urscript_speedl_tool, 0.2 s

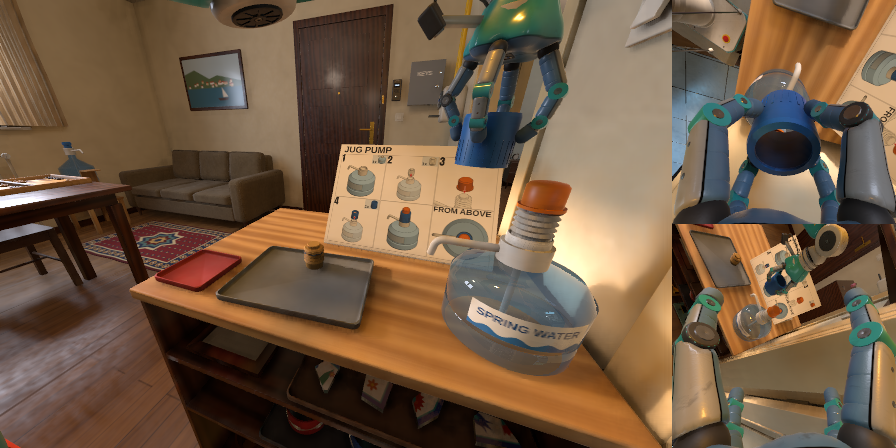R 260 -228 -62, -13 50 86, 97 -10 20, 126, tips 0 -73 123, 72 0 123, 0 72 123, -72 0 123. L 185 -3 296, -1 100 0, -70 -1 71, 54, tips 0 33 123, 33 0 123, 0 -34 123, -34 0 123. Head 35 22. Camera 294, 0 37 93, 100 0 0

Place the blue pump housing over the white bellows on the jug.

speedl(in_tool([0.000, 0.000, 0.000, 0.00, 0.00, 0.00]), a=5) # right
rq_move(0) # right
set_thumb([0.000, 0.000, 0.000]) # right
set_index([0.000, 0.000, 0.000]) # right
set_middle([0.000, 0.000, 0.000]) # right
set_ring([0.000, 0.000, 0.000]) # right
speedl(in_tool([-0.109, -0.180, -0.003, 0.01, -0.02, -1.16]), a=5) # left
rq_move(176) # left
set_thumb([0.000, 0.000, 0.000]) # left
set_index([0.000, 0.000, 0.000]) # left
set_middle([0.000, 0.000, 0.000]) # left
set_ring([0.000, 0.000, 0.000]) # left
set_head([0.00, 0.00])
